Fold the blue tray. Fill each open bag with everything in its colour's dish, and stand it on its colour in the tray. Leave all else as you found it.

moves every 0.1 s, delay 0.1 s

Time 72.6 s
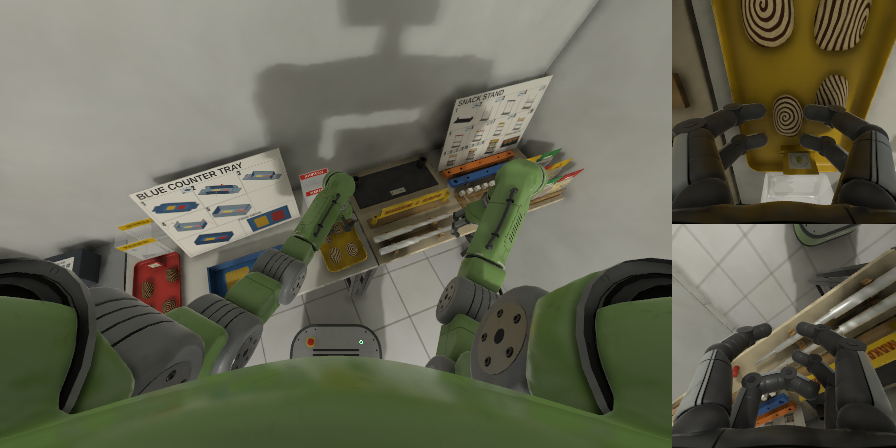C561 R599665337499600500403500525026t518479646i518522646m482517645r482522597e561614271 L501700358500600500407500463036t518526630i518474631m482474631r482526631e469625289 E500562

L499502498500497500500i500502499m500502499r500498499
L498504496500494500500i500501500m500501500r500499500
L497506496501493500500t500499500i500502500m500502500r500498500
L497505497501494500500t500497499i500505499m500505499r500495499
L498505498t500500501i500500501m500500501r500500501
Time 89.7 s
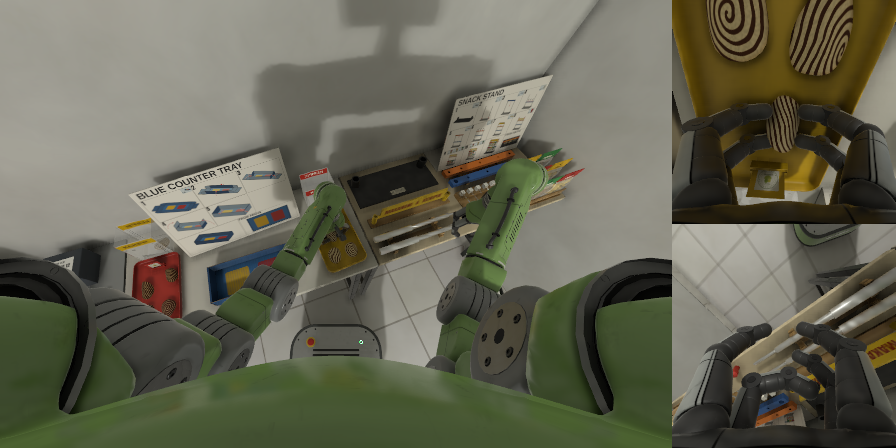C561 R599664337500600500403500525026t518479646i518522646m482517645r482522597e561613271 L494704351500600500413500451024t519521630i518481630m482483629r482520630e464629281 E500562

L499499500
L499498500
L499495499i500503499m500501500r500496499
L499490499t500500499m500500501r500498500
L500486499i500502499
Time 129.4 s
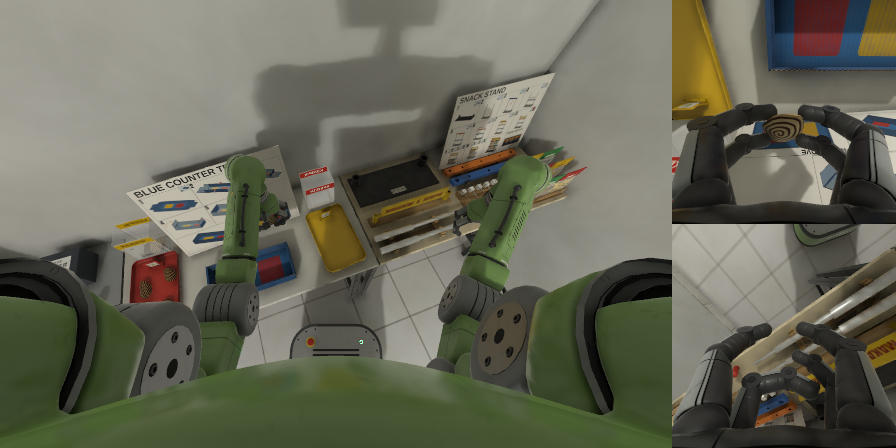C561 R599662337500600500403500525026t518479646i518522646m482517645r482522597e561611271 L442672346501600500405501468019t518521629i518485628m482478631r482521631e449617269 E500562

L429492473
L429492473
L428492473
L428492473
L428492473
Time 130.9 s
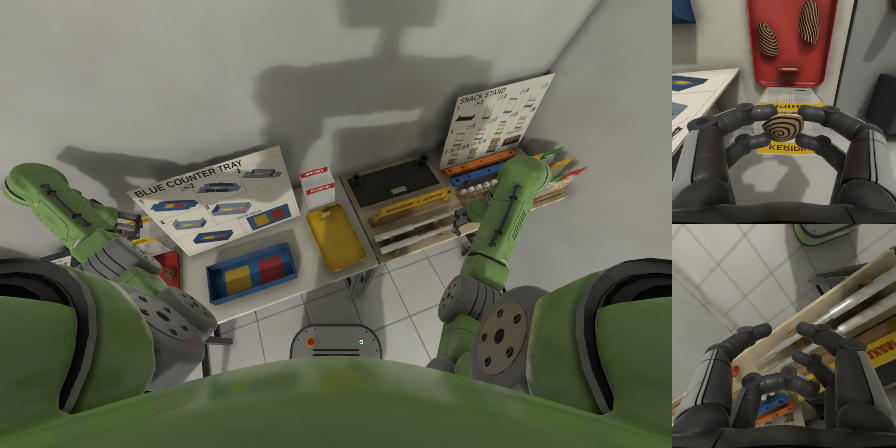C561 R599662337500600500403500525026t518479646i518522646m482517645r482522597e562611271 L341665331502600499405502468019t518521629i518486628m482478631r482521631e401602286 E500562

L495521507
L500514500
L501504499
Li500499500r500495498
Lm500505498
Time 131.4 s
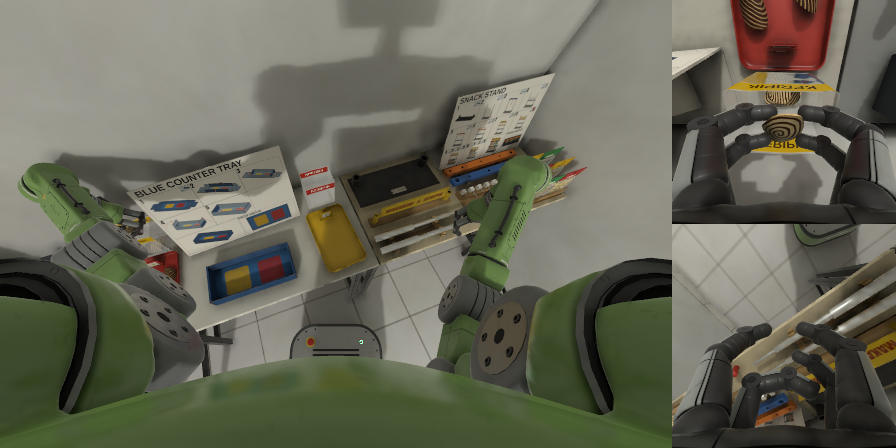C561 R599662337500600500403500525026t518479646i518522646m482517645r482522597e562611271 L336672337501600500405501468019t518521629i518486628m482478631r482521631e397600290 E500562

hold
hold
hold
L502498500
hold
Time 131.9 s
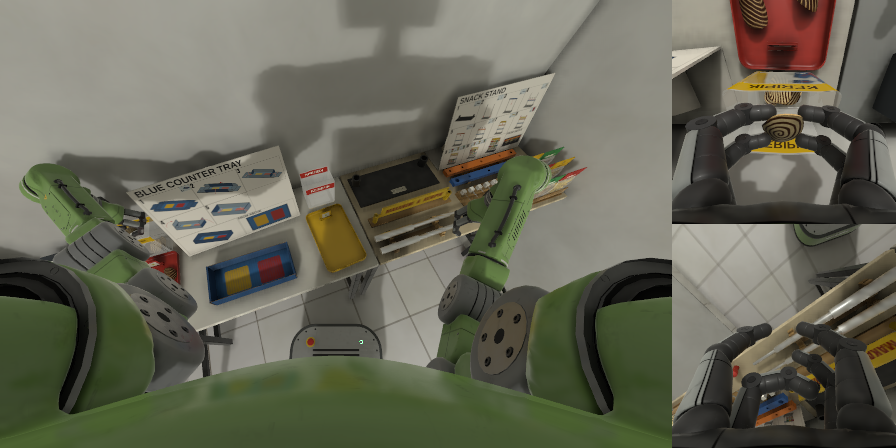C561 R599662337500600500403500525026t518479646i518522646m482517645r482522597e562611271 L336672337500600500405500468020t518521629i518485628m482478631r482521631e397600290 E500562

hold
hold
Lt500502501i500498501m500503499r500497499
L501500499t500506504i500490505m500496503r500504503
L501499499t500512507i500482508m500488506r500513506
L501498498t500514506i500481507m500485506r500516506
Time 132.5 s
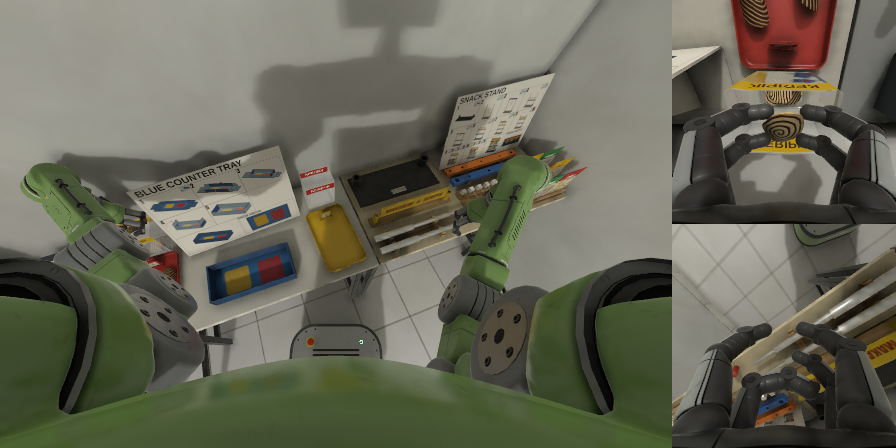C561 R599662337500600500403500525026t518479646i518522646m482517645r482522597e562611271 L336672337500600500405500468029t518525632i518479632m482477632r482523632e397600290 E500562

L501495498
L501493499r500506501
L501486499
L503480496e503499498
L511478483e512512487
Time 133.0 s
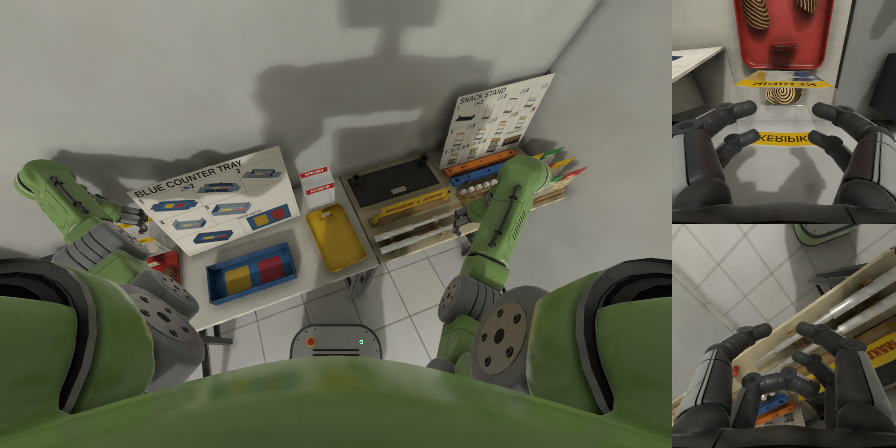C561 R599662337500600500403500525026t518479646i518522646m482517645r482522597e562611271 L336668337500600500405500468057t518537637i518463637m482463637r482537637e397600290 E500562

L521482468
L532491456
L541497453
L553502465
L562504484
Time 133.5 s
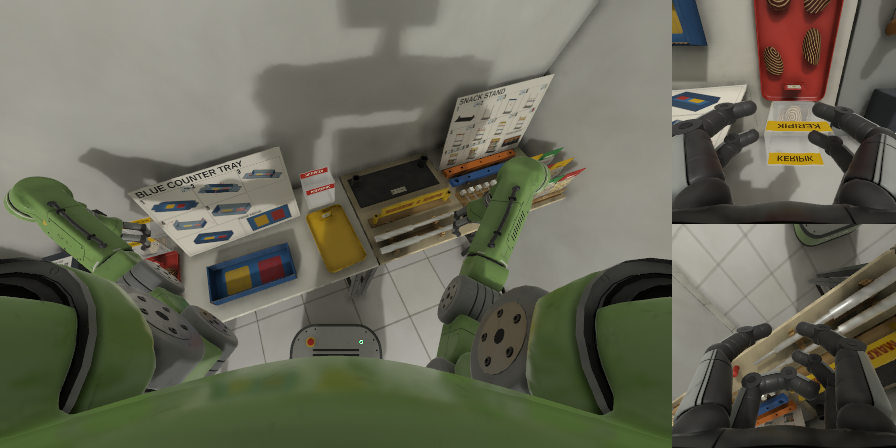C561 R599663337500600500403500525026t518479646i518522646m482517645r482522597e562611271 L354663319499600501405499468058t518537637i518463637m482463637r482537637e417613273 E500562

L567507504
L567508518
L567509523
L567509523
L567508523
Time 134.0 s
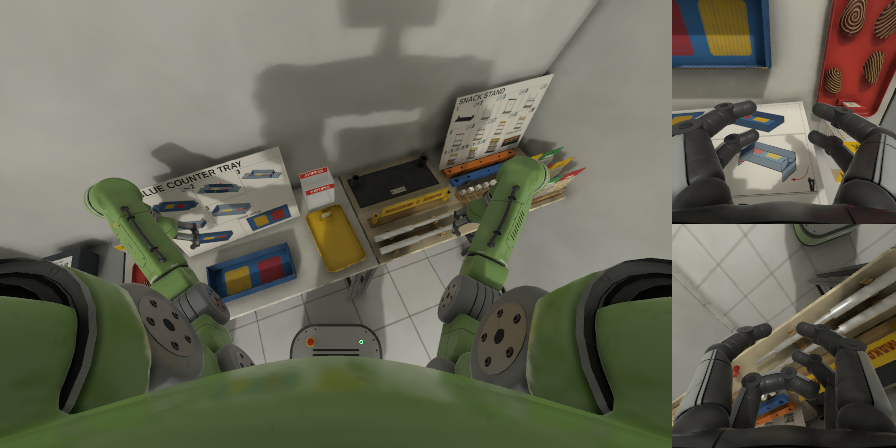C561 R599663337500600500403500525026t518479646i518522646m482517645r482522597e562611271 L386667325499600500405499468058t518537637i518463637m482463637r482537637e434617267 E500562

L567508523
L567508524
L567509524
L567509524
L568509524
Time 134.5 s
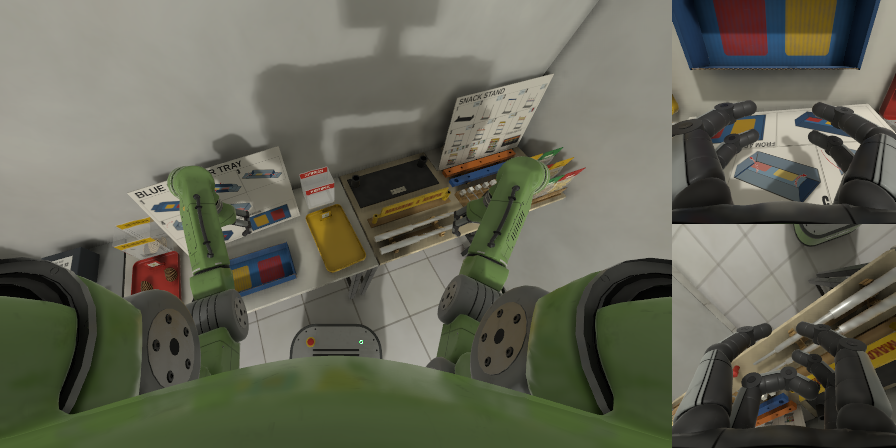C561 R599663337500600500403500525026t518479646i518522646m482517645r482522597e561611271 L420671338499600500405499468058t518537637i518463637m482463637r482537637e444617265 E500562

L567508524
L567507523
L567505522
L567504519501499499500e516499521
L566501514501498499500e518497520
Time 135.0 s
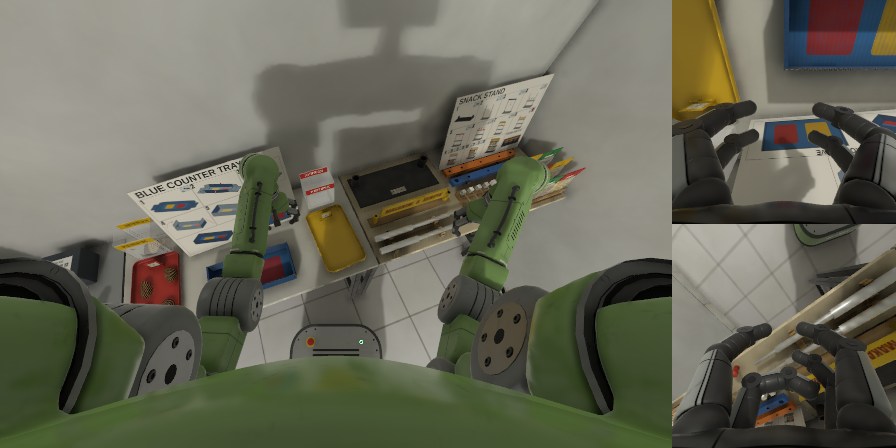C561 R599663337500600500403500525026t518479646i518522646m482517645r482522597e561611271 L456674351499600500405499468058t518537637i518463637m482463637r482537637e451616273 E500562

L564497511501497498500e519494519
L562494508500496498500e521491518
L559493504500495499500e521491517
L548493502501496499500e519492513
L534495501501497499500e514494509
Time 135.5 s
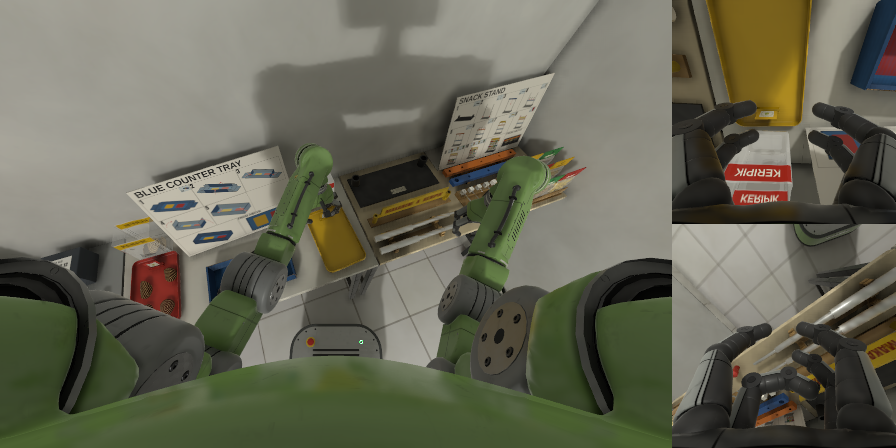C561 R599663337500600500403500525026t518479646i518522646m482517645r482522597e561611271 L488672356499600500408499462058t518537637i518463637m482463637r482537637e461612282 E500562

L518497501e507496506
Le502499503
hold
hold
hold
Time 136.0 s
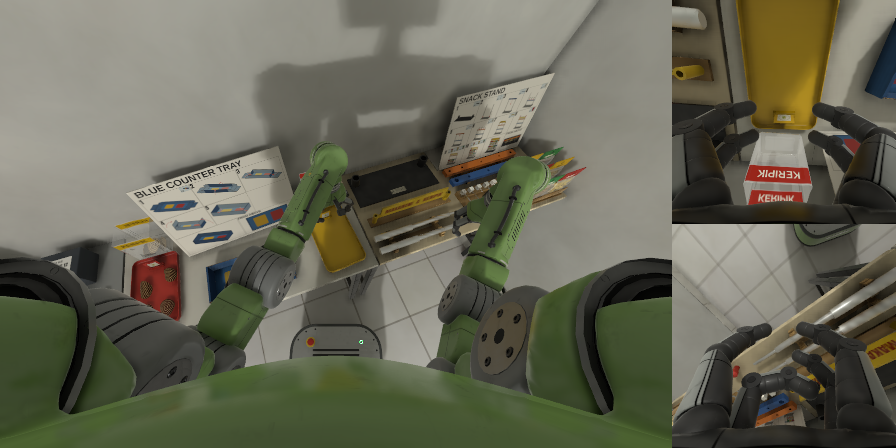C561 R599663337500600500403500525026t518479646i518522646m482517645r482522597e561611271 L494671356500600500408500460058t518537637i518463637m482463637r482537637e465611285 E500562

hold
hold
L498500498
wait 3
Lt500502502i500498502m500498502r500502502
Lt500510507i500490507m500490507r500510507
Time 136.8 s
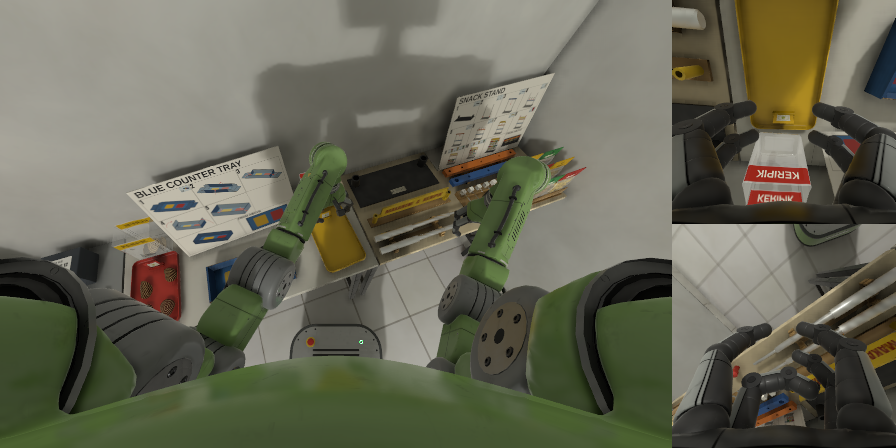C561 R599663337500600500403500525026t518479646i518522646m482517645r482522597e561611271 L494671356500600501408500460058t518537637i518463637m482463637r482537637e465611284 E500562

Lt500520510i500477510m500477510r500523510
Lt500528508i500471508m500471508r500529508
Lt500524504i500475503m500475503r500525503
Lt500514500i500485499m500485499r500515499
Lt500507499i500494499m500494499r500506499
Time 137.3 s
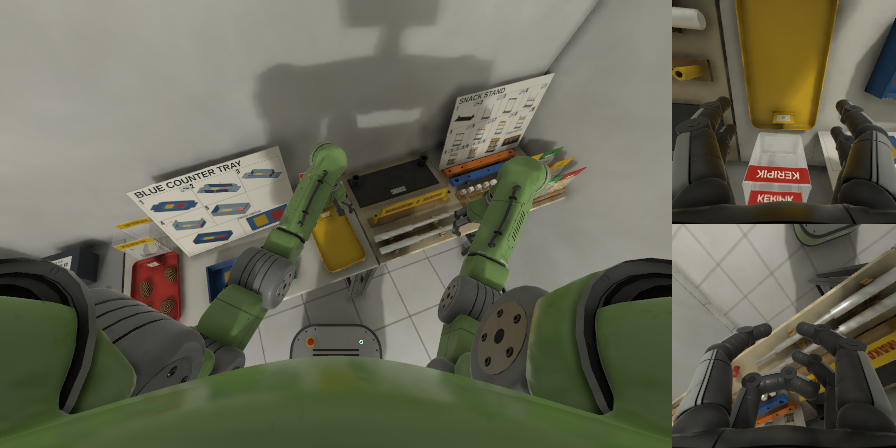C561 R599663337500600500403500525026t518479646i518522646m482517645r482522597e561611271 L494671356500600501408500460124t518569648i518430647m482430647r482571647e465611284 E500562

Lt501504499
hold
Lt500497500i500502500m500502500r500498500
L499500500500506500500t500489500i500508500m500508500r500492500
L499502500500513500500t500488500i500512500m500512500r500488500
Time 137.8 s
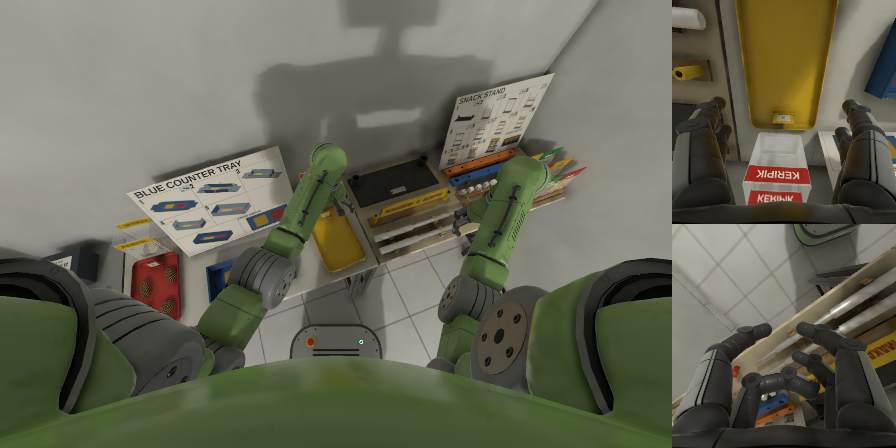C561 R599663337500600500403500525026t518479646i518522646m482517645r482522597e561611271 L494672356500600500407500463124t518569647i518429647m482429647r482571647e465611284 E500562

L499504500500521500500t500490500i500512500m500511500r500489500
L499506499500528500500t500493500i500511500m500511500r500489500
L499507499500531500500t500495500i500511500m500511500r500489500
L499506500500532500500t500496500i500512500m500511500r500489500
L498506500500532500500t500495500i500511500m500511500r500489500
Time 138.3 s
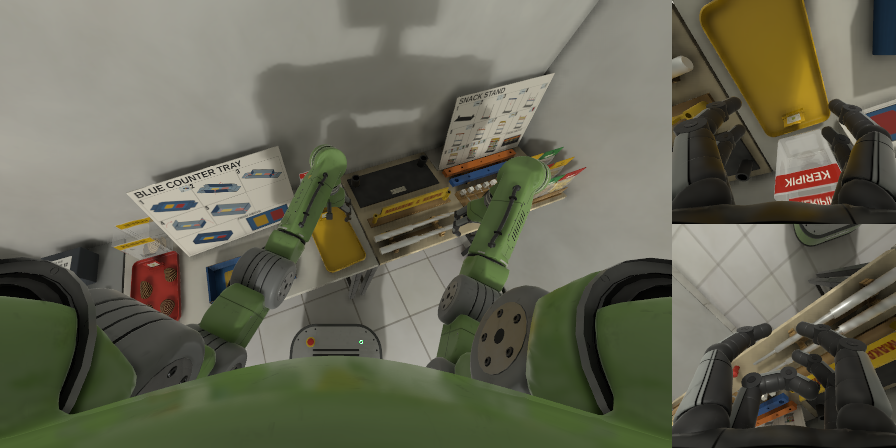C561 R599663337500600500403500525026t518479646i518522646m482517645r482522597e561611271 L494675357500600500401500511093t519557647i518448647m482448647r482553647e465614285 E500562

L498506500500532500500t500493500i500512500m500511500r500489500
L498507501501532500500t500492500i500512500m500511500r500489500
L498507502501532500500t500491500i500512500m500511500r500488500
L497509504500531500500t500491500i500512500m500512500r500488500
L496510508500530500500t500491500i500506500m500512500r500488500
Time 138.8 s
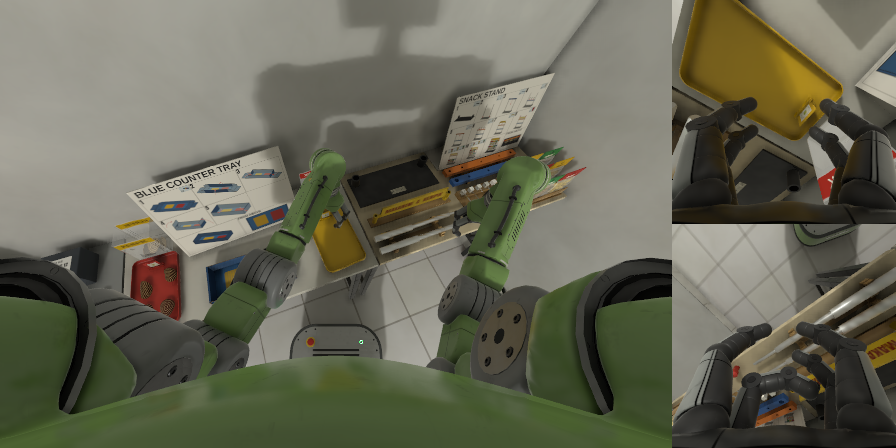C561 R599663337500600500403500525026t518479646i518522646m482517645r482522597e561611271 L493679358500600500424500565063t519544647i518465647m482464647r482536647e465617286 E500562

L494511511500527500500t500492500i500505500m500505500r500495500
L494510511501523500500t500489500i500504500m500505500r500496500
L495509510501520499500t500495499i500502499m500502499
L495508508501517499500t500496498i500508498m500509498r500491498
L496504505501510500500t500496500i500501500m500501500r500499500
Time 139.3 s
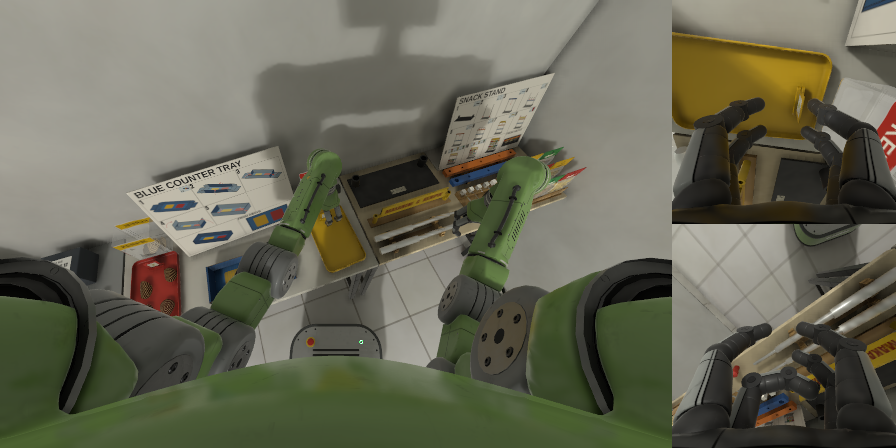C561 R599663337500600500403500525026t518479646i518522646m482517645r482522597e561611270 L491685364501600500457500590045t518533646i518472646m482473646r482528647e465618291 E500562

L498501501t500497500i500502500m500502500r500497499
L499499499500501500500t500500501i500498501m500497501r500503501
Lt500499500
Lt500498500
L500500500t500498500i500501500m500502500r500498500
L498503503t500495500i500505500m500505500r500494500
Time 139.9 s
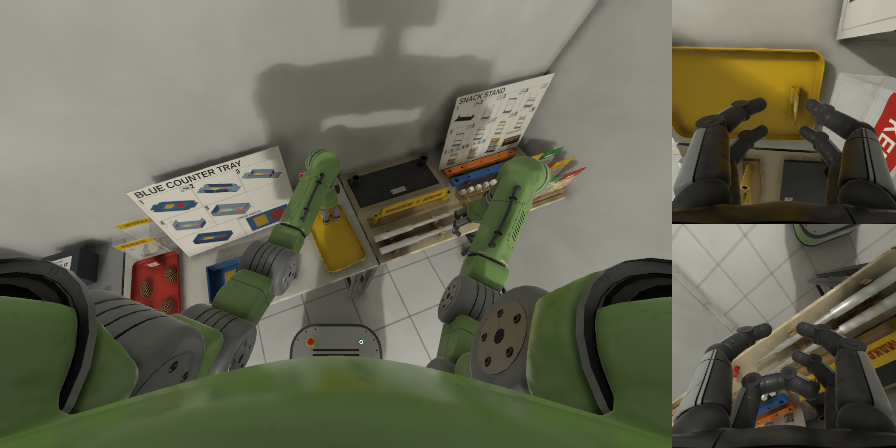C561 R599663337500600500403500525026t518479646i518522646m482517645r482522597e561611271 L490685364500600500460500592041t518530647i518473647m482473647r482528647e465618291 E500562

L496507506t500495500m500505500
L496511506t500495500i500505500m500505500r500495500
L497514505t500495500i500505500m500505500r500494500
L498513503t500495500i500505500m500505500r500494500
L498510501501499500500t500495500i500505500m500505500r500494500
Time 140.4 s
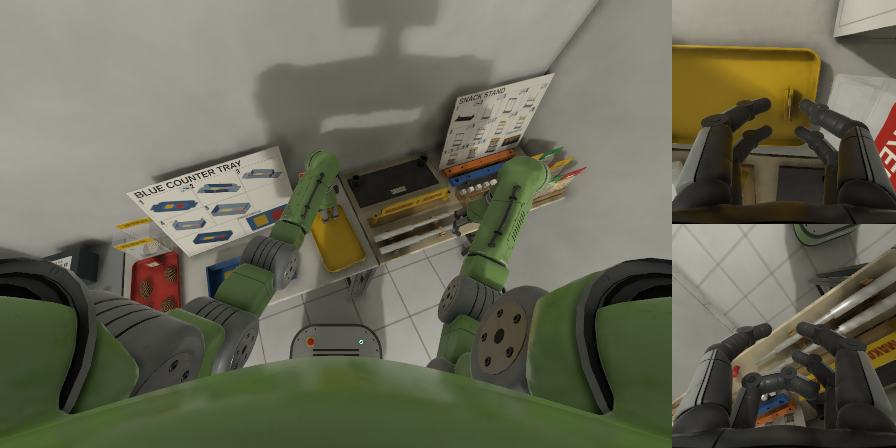C561 R599663337500600500403500525026t518479646i518522646m482517645r482522597e561611270 L489691367500600499460501592027t519522647i518479647m482480647r482520647e465618295 E500562

L498506501t500495500i500505500m500505500r500494500
L498504501t500495500i500505500m500505500r500494500
Lt500495500i500505500m500505500r500494500
Lt500495500i500505500m500505500r500494500
Lt500495500i500505500m500505500r500494500
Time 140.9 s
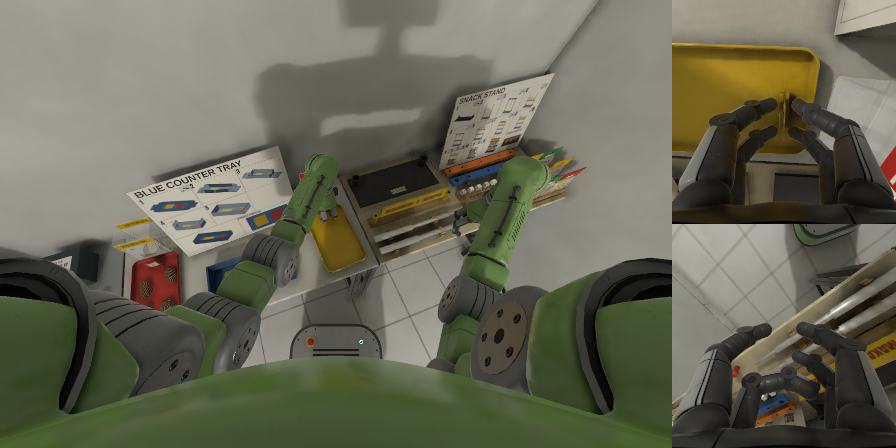C561 R599663337500600500403500525026t518479646i518522646m482517645r482522597e561611270 L489693368500600500459500591013t519515647i518486647m482486647r482512647e465618295 E500562

Lt500495500i500505500m500505500r500494500
Lt500495500i500505500m500505500
Lt500495500i500505500m500506500
Lt500499500i500501500m500502499r500497499
Lt500497498i500506497m500507496r500492496
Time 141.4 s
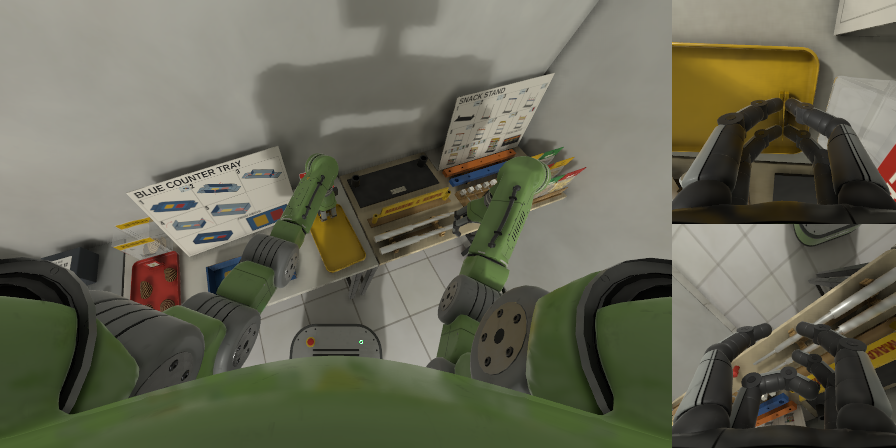C561 R599663337500600500403500525026t518479646i518522646m482517645r482522597e561611271 L489693368500600500459500591000t519507647i518492647m482492648r482507648e465619295 E500562

L499499499t500494496i500510494m500511494r500486493
L499489498500499500500t500493496i500511494m500512494
L498476496500497500500t500494497i500508496m500510495r500488494
L494461490500488500500t500495498i500507497m500510496r500489495
L488452483500477500500t500496498m500509496
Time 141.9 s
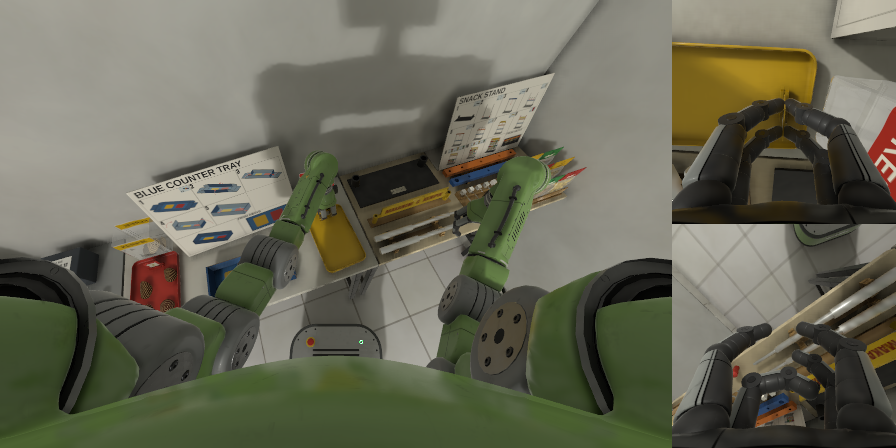C561 R599663337499600500403500525026t518479646i518522646m482517645r482522597e561611270 L488687367500600501456500590000t519507646i518494646m482493646r482505647e464617292 E500562

L472457477499466500500
L454471474499458500500i500506497r500490495e480499475
L440484474499457500500r500490496
L434491475499461500500i500506498
L432494475498469500500m500508497
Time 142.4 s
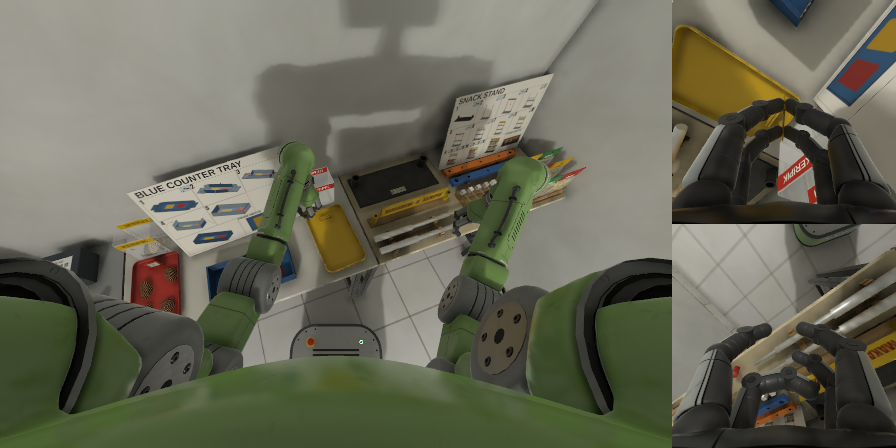C561 R599663337499600500403499525026t518479646i518522646m482517645r482522597e561611271 L468671356500600502410500544000t519507646i518493646m482492646r482505647e454617277 E500562

L431494475499478500500
L431494474499485500500t500496499
L432493473499488501500
L431493473499489501500
L431493474499489501500
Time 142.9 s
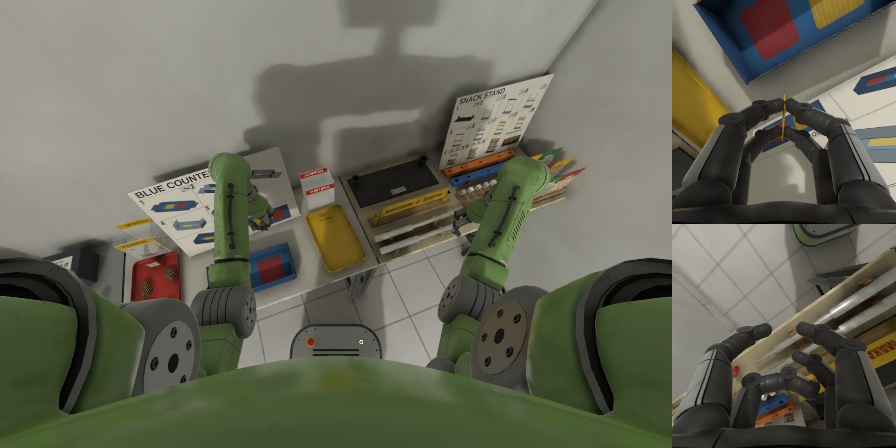C561 R599663337499600500403499525026t518479646i518522646m482517645r482522597e561611271 L436668344501600501401501513000t519507646i518493646m482492647r482505647e447617268 E500562

L431494474499489501500
L431493474500489501500
L431492474500489501500
L432492474499489501500e478499507
L432493473499490501500
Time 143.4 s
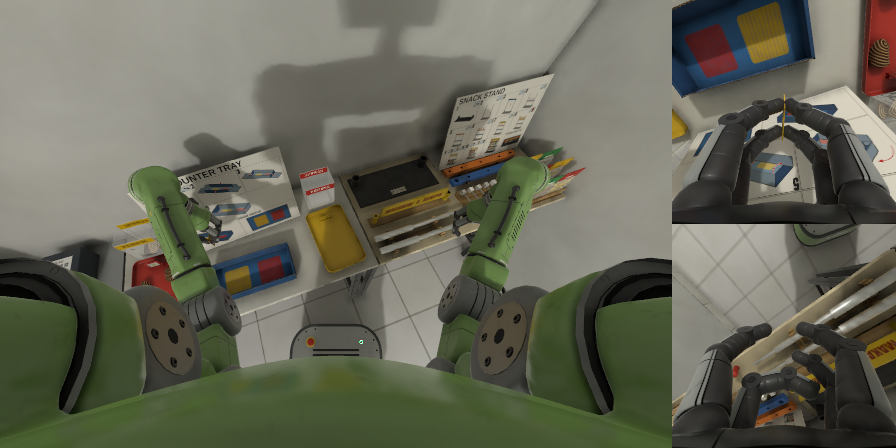C561 R599663337499600500403500525026t518479646i518522646m482517645r482522597e562611271 L400664330501600501400501492000t519507646i518493646m482492647r482505647e440616266 E500562

L431493474500490501500
L431492477500490502500
L431492480499490502500
L435494495499491501500
L440495514500494501500
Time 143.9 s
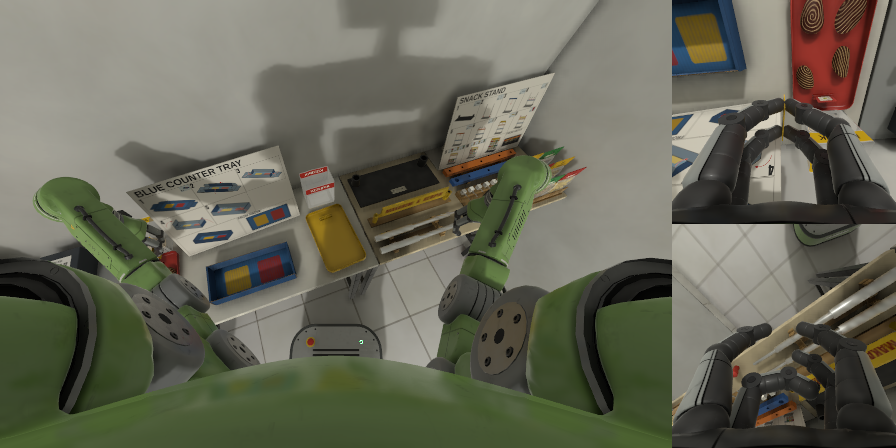C561 R599662337500600500403500525026t518479646i518522646m482517645r482522597e562611271 L361659317501600500404501473000t519507646i518493646m482492647r482505647e418610273 E500562

L449496530500497502500
L459497539
L470498538501499502500
L478497530
L488497516
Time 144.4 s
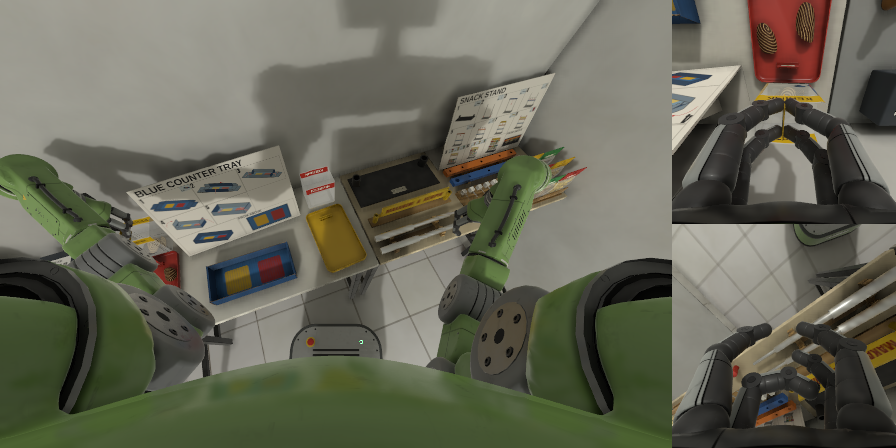C561 R599662337500600500403500525026t518479646i518522646m482517645r482522597e562611270 L339659333502600499405501468000t519507646i518493646m482492647r482505647e398597288 E500562

L496497506
L500499500
hold
L501500499t500495498i500507497m500510496r500490495
L501509500t500493496i500511495m500514493r500486493
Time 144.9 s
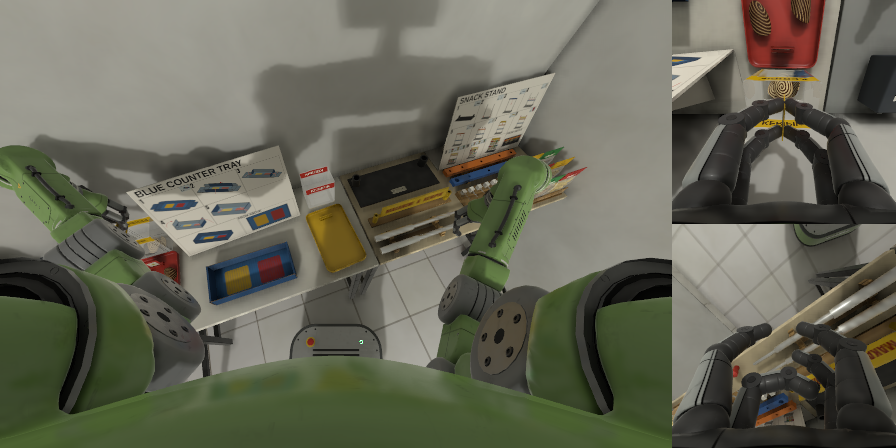C561 R599662337500600500403500525026t518479646i518522646m482517645r482522597e562611271 L336658337500600500405500468000t519507646i518493646m482492647r482505647e397597290 E500562

L501521501
L502530500
L501534499
L501536499
L501535499
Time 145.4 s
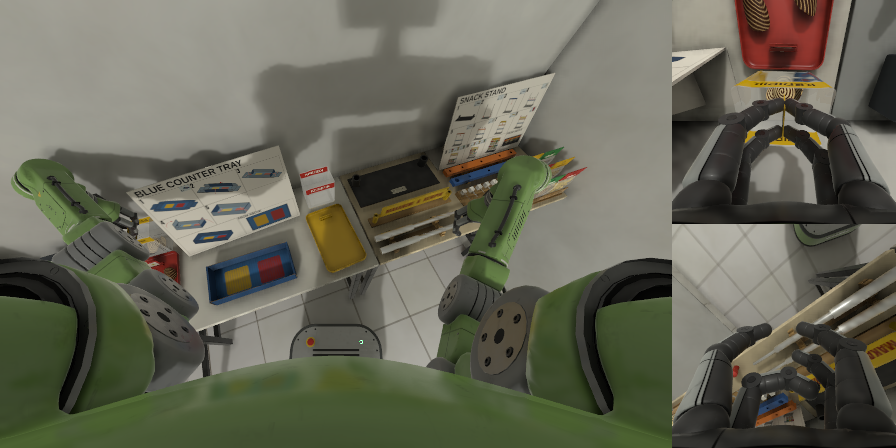C561 R599662337500600500403500525026t518479646i518522646m482517645r482522597e562611271 L336671337501600500405501468000t519506645i518494646m482493646r482505647e397600290 E500562

L501529499
L500521499
L501511499
hold
L501499499
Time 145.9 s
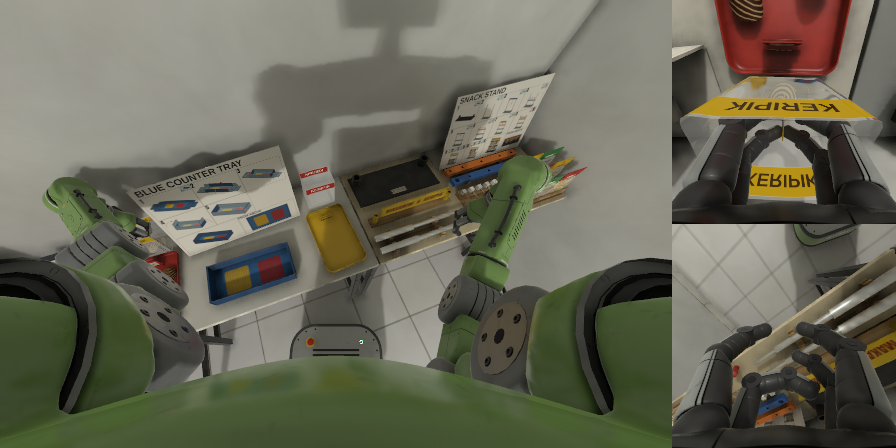C561 R599662337500600500403500525026t518479646i518522646m482517645r482522597e562611271 L337685337501600500405501468000t519506645i518494646m482493646r482505647e396602291 E500562

hold
Lt500494498i500509496m500511495r500488494
Lt500498499i500504498m500505498r500495498
Lt500501500i500499500m500499500r500501500
Lm500499500r500501500
Lt500502500i500498500m500498500r500502500
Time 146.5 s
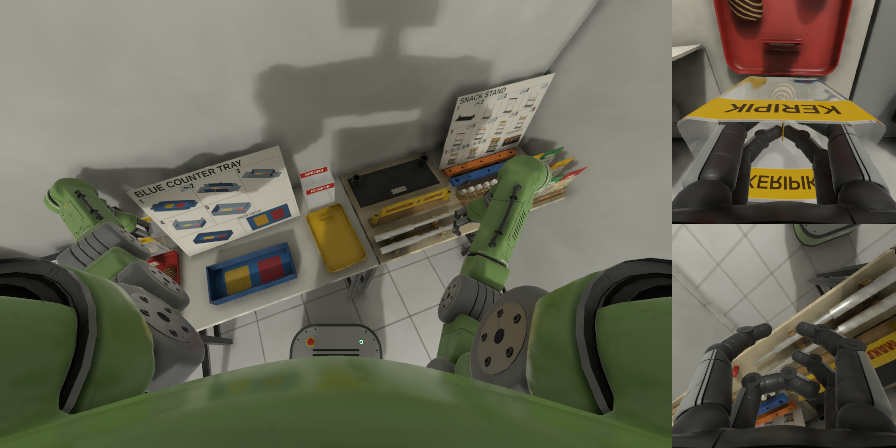C561 R599662337500600500403500525026t518479646i518522646m482517645r482522597e562611271 L336685337500600500405500468000t519508646i518493646m482491647r482506647e396602291 E500562

Lt500502500i500498500m500498500r500502500
Lt500504500i500495500m500496500r500505500
Lt500504500i500495500m500496500r500508500
hold
Lt500502501m500498500r500504500
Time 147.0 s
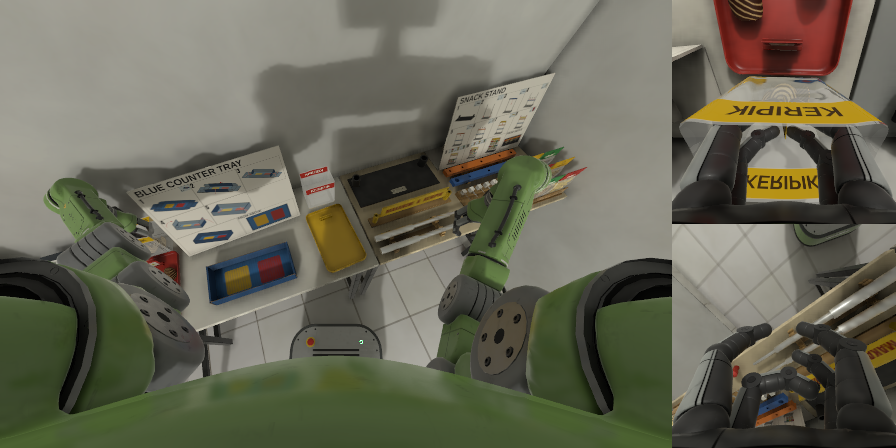C561 R599662337500600500403500525026t518479646i518522646m482517645r482522597e562611271 L336685337500600500405500468009t519512646i518488646m482487647r482512647e396602291 E500562

L501498499t500502501i500498501
L501490499
L501479499
L501467499
L501460499
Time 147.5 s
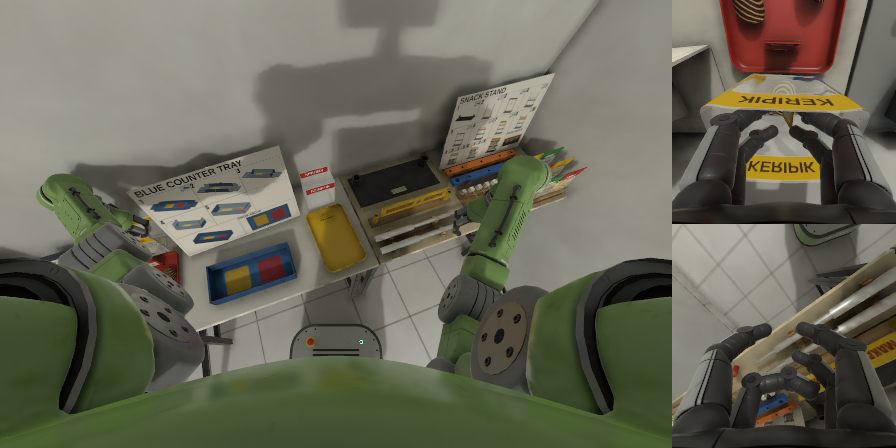C561 R599662337500600500403500525026t518479646i518522646m482517645r482522597e562611271 L336677337500600501405500468013t519514647i518485647m482486647r482515647e397602290 E500562

L502462498
L501469498
L501481499
L501492499
hold
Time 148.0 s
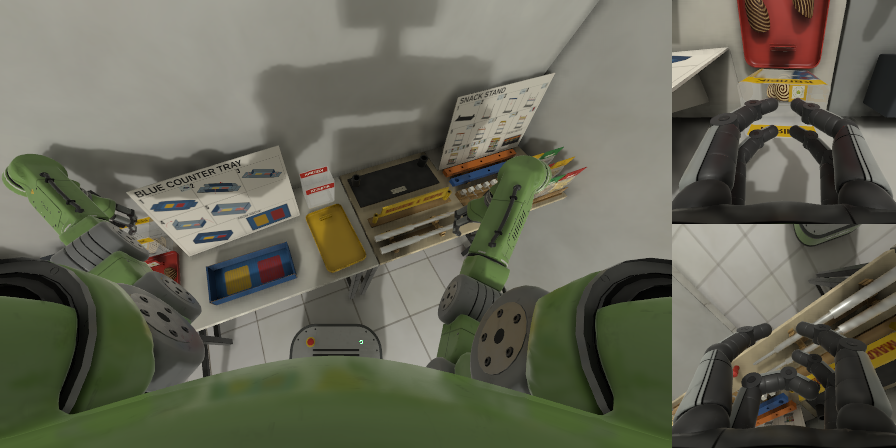C561 R599662337500600500403500525026t518479646i518522646m482517645r482522597e562611271 L336664337500600501405500468013t519514647i518485647m482486647r482515647e398599289 E500562

hold
hold
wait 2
L503498499
hold
hold
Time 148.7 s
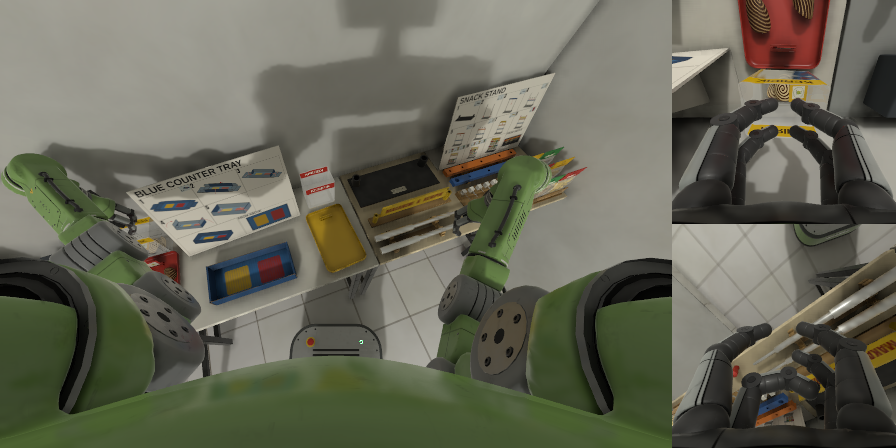C561 R599662337500600500403500525026t518479646i518522646m482517645r482522597e562611271 L337664337500600500405500468013t519514647i518485647m482486647r482515647e398599289 E500562

hold
L504499488t500504500i500496500m500496500r500504500e506510492
L509498474t500509500i500491500m500491500r500509500e513519482
L515498459t500514500i500486500m500486500r500514500
L518498450t500517500i500483500m500483500r500517500
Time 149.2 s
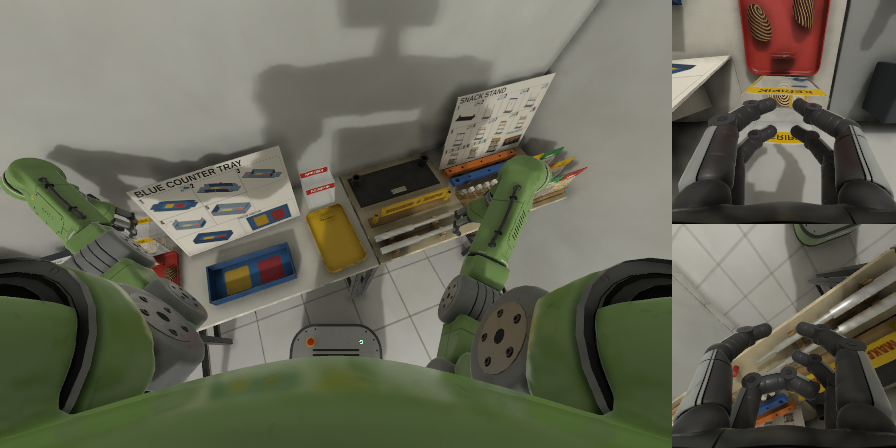C561 R599662337500600500403500525026t518479646i518522646m482517645r482522597e562611270 L339664332500600500405500468020t519518647i518482647m482482647r482518647e401603285 E500562

L520504445t500518500i500481500m500481500r500518500
L519511446t500518500i500481500m500481500r500519500
L518520449t500517499i500481499m500481499r500519499
L517525454499499499500t500517499i500481499m500481499r500519499
L514523464t500517500i500481500m500481500r500519500
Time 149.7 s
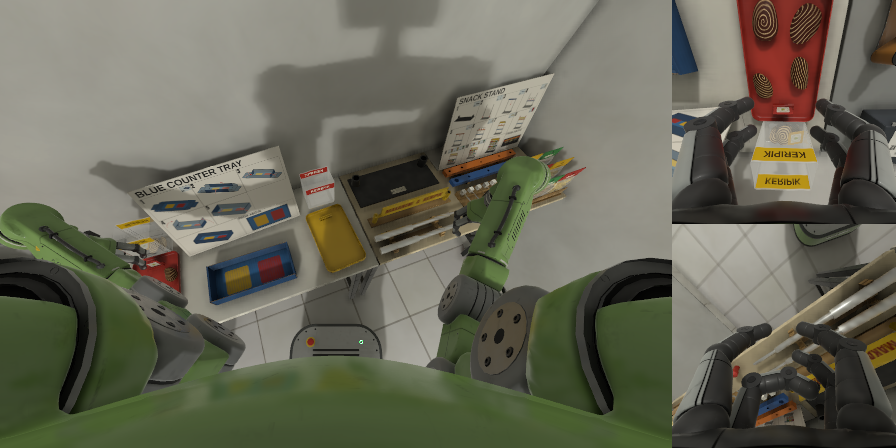C561 R599663337500600500403500525026t518479646i518522646m482517645r482522597e562611271 L349670303500600501405500468079t519548647i518453647m482453647r482547647e418618266 E500562

L510516474499499500500t500518500i500481500m500481500r500519500
L505508485t500517500i500482500m500482500r500518500
L502503494r500512499
hold
hold
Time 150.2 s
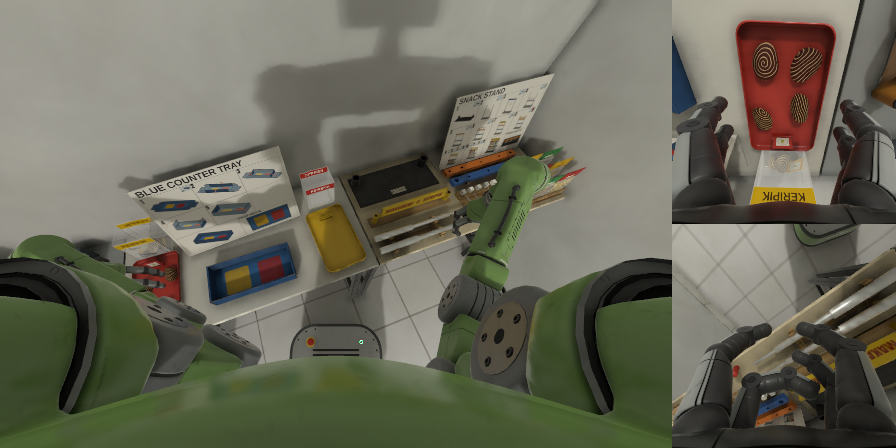C561 R599663337500600500403500525026t518479646i518522646m482517645r482522597e562611271 L352676294500600500406500467126t519572647i518427647m482427647r482573647e422621262 E500562

hold
hold
L500499499
L499499499
hold
hold
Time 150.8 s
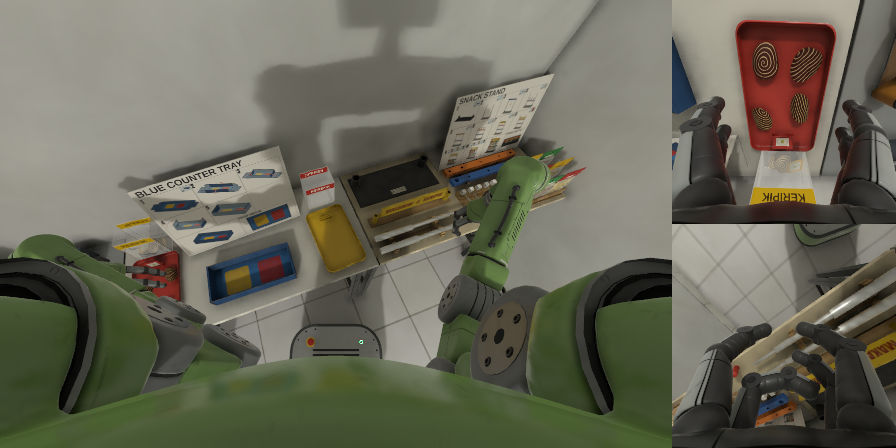C561 R599663337500600500403500525026t518479646i518522646m482517645r482522597e562611271 L352676294500600500406500467126t519574647i518426647m482426647r482574647e421621262 E500562

hold
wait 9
L491502505t500494500i500506500m500506500r500494500
L482506511501499500500t500488500i500512500m500511500r500489500
L481520511500497500500t500488500m500512500r500488500
L486534507500495500500t500491500i500510499m500511500r500489500
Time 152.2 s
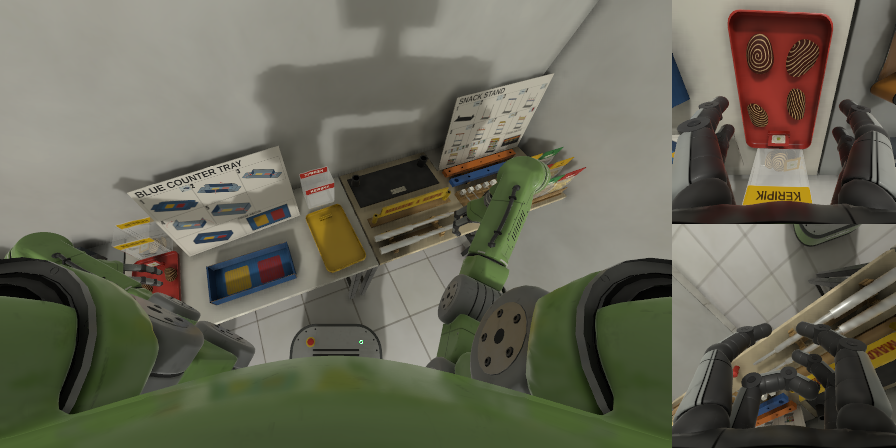C561 R599663337500600500403500525026t518479646i518522646m482517645r482522597e562611271 L348677297500600500406500466119t519567647i518432647m482432647r482568647e417620264 E500562

L493536503500495501500t500494500i500510500m500511500r500489500
L498528500501495501500t500496500i500511500m500511500r500489500
L501514499t500495500i500511500m500511500r500489500
L502504498t500494500i500511500m500510500r500490500
L501500499500500501500t500492500i500504500m500504500r500496500
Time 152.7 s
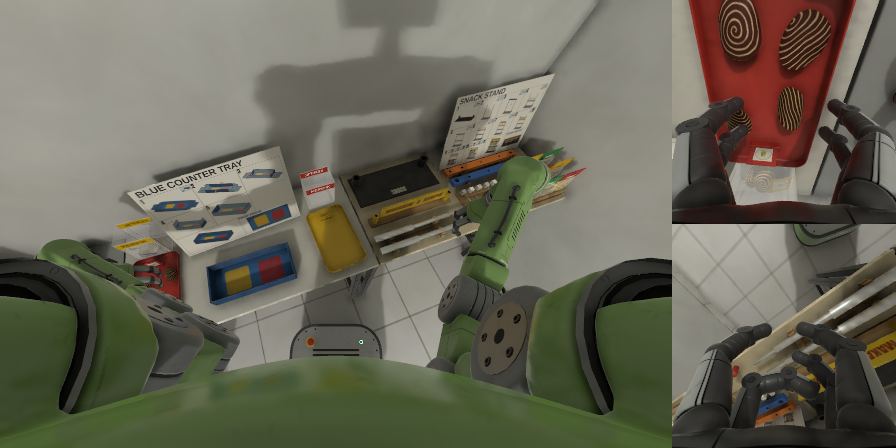C561 R599663337500600500403500525026t518479646i518522646m482517645r482522597e562611271 L344692299501600500409501459091t519556647i518449647m482449647r482551647e413622266 E500562

Lt500492500i500504500m500504500r500496500
Lt500502500
L501499499t500499500i500509499m500509499r500491499
Li500501500m500501500r500499500
Lt500498500i500500499
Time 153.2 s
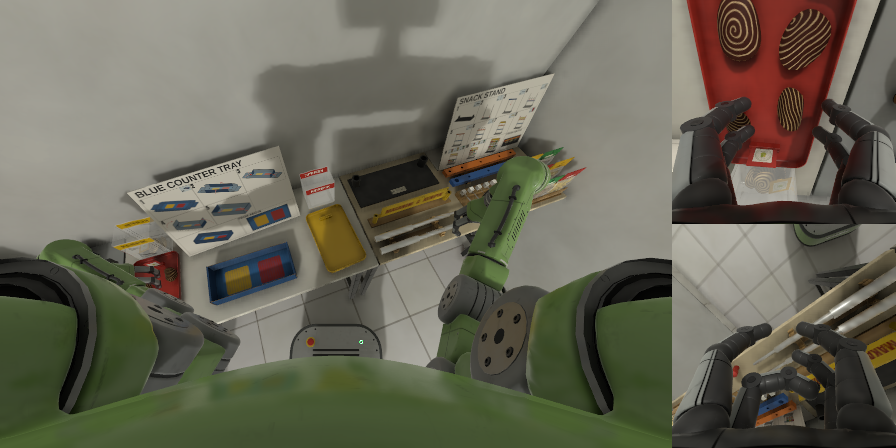C561 R599663337500600500403500525026t518479646i518522646m482517645r482522597e562611271 L344692299500600500409500459077t519550647i518457647m482457647r482543647e414622266 E500562

L501501500501500497500t500496500i500503500m500503500r500497500
L502503501503500492500t500499500i500499500m500499500r500501500
L503504501505500488500t500496499i500504500m500504499r500496499
L503504501506501487500t500498500i500497500m500497500r500503500
L503504500505501490500t500497500i500502500m500502500r500498500
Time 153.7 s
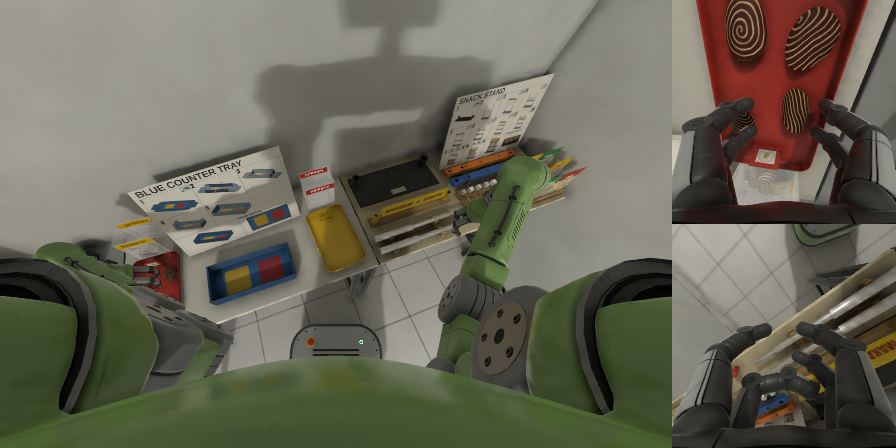C561 R599663337500600500403500525026t518479646i518522646m482517645r482522597e562611271 L345694300513599505410514459069t519545646i518459646m482460646r482540646e406619267 E500562

L502504500t500499500i500497500m500496500r500504500
L505503501r500503500
L511500503t500501500i500497500m500497500
L515498505
L516498505
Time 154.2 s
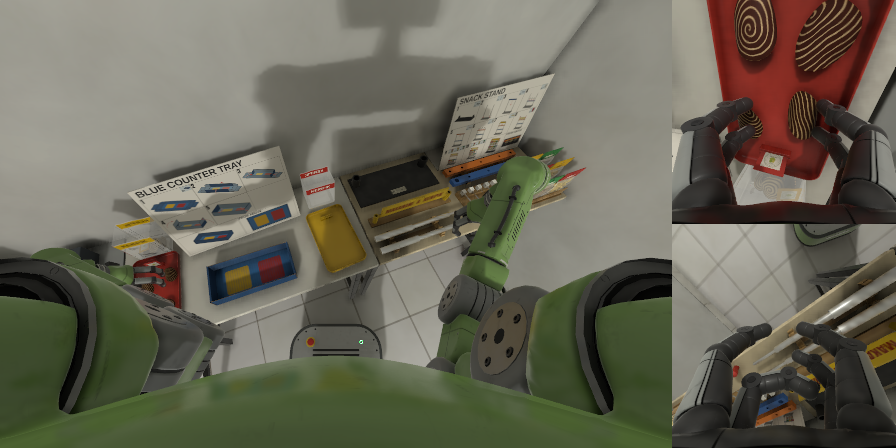C561 R599663337500600500403500525026t518479646i518522646m482517645r482522597e562611271 L348696301519598508410521461070t519543647i518457646m482457646r482543646e406619267 E500562

L510498503499500503500
L500496499497500508500
L492495496495499511500
L487497494495500512500
L488498494496500510500
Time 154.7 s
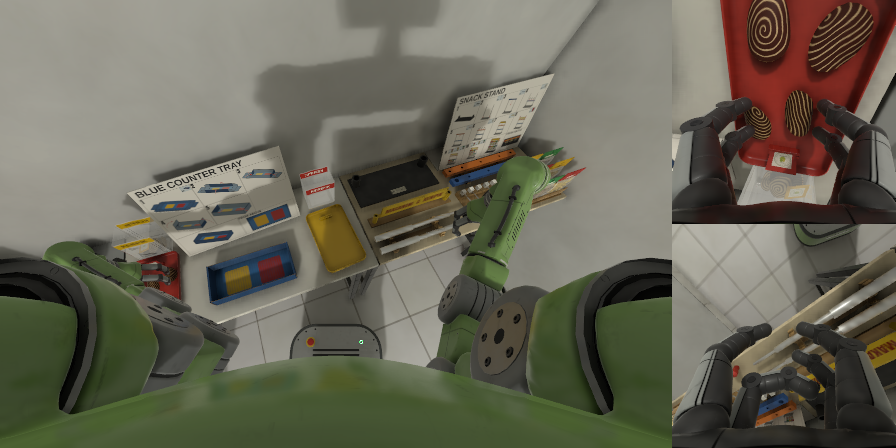C561 R599663337500600500403500525026t518479646i518522646m482517645r482522597e562611271 L349694301507600503409508459072t519544647i518456646m482456646r482544646e414622266 E500562

L494499496498500506500
L499499498499500502500
hold
hold
L501501500500499500500t500495493i500506492m500505492r500494492
